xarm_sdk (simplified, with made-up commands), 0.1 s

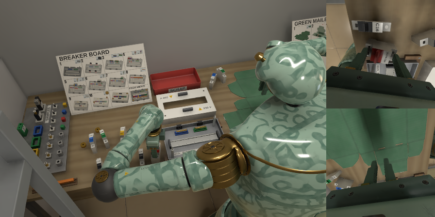R 361 -251 953, 0 0 -100, -95 32 0, 18. L 391 288 867, 0 -1 -100, 85 -52 1, 64. Base. Camera -158 508 1761, 60 -30 -74, -49 -87 -5
right.set_servo_cartesian([360.9, -250.9, 952.7, 179.7, 0.1, -108.6])
right.set_gripper_position(137)
left.set_servo_cartesian([390.6, 288.3, 866.5, 179.6, 0.2, 58.4])
left.set_gripper_position(492)
base.move(0.0, 0.0, 0.0)

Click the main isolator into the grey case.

right.set_servo_cartesian([360.9, -250.8, 952.7, 179.8, 0.1, -108.6])
left.set_servo_cartesian([390.7, 288.2, 861.0, 179.6, 0.2, 58.4])
base.move(0.0, 0.1, 0.0)
